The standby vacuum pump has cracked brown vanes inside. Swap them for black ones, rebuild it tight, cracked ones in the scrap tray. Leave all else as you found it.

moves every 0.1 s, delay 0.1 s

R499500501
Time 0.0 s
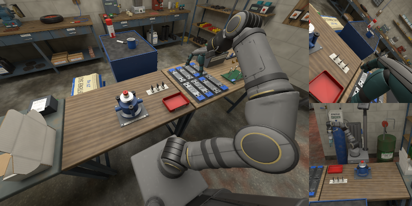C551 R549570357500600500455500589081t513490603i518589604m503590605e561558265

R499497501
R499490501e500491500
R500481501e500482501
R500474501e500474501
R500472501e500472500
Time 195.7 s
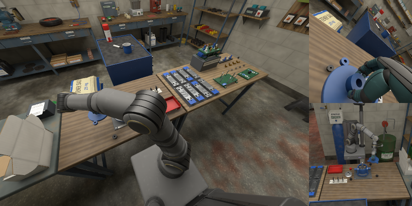C551 R420621331501600499500501600033t513515604i521561605m505562605e497552283

R467565468500517500500
R474569475500514501500
R483566483500509501500
R490557490500506501500
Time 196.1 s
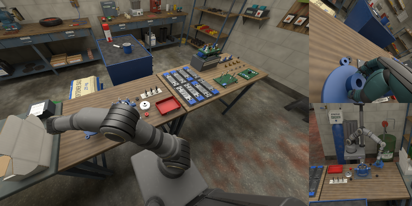C551 R409643321501600499520501598033t513515604i521561605m505562605e480564283

R496543495
R499531498t502529491i497485496m500485495
R501518499t501510498i499495499m500495499
R501509501t500499500i500501500m500501500
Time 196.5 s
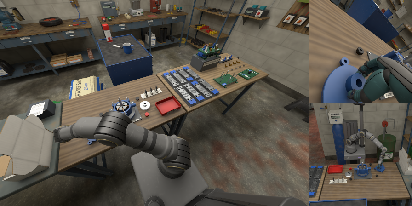C551 R407657319500600499523501597034t513515604i520561605m506562605e472573282

R501502501t500499500i501501500
Rt500499500i500502500m500502500
Rt500499500i500502500m500502500
Rt500495499i500505500m500506500
Rt500491499i500510500m500510500
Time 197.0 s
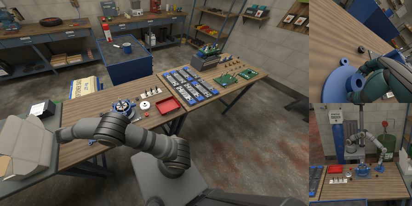C551 R407659319500600499523501597040t513511604i521564605m505564606e472574282

Rt500493500i499509500
Rt500497501i499505500m500504500
hold
hold
Rt500501500
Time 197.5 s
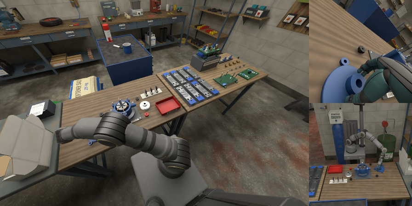C551 R407659319500600499523501597055t512505605i520572605m506573606e472574282

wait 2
R501492500
R501484500
R501479500
R500480501
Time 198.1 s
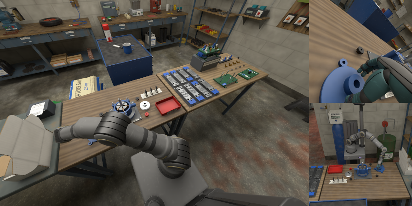C551 R407657319500600499523501597054t512506605i520572605m506573606e472573282

R501486501
hold
hold
hold
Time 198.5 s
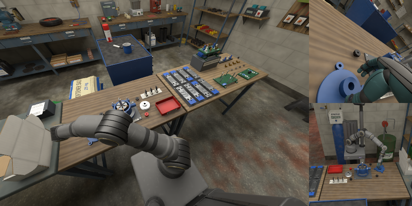C551 R407652319500600499523501597054t512506605i520572605m506573606e474571282

hold
Ri499501500m500499499
Rt500496500i498505500m499490497
Rt500491500i496511500m499474484
Rt500486499i494514499m499469469
Rt501487498i495511498m500476466
Ri498506498m501489476
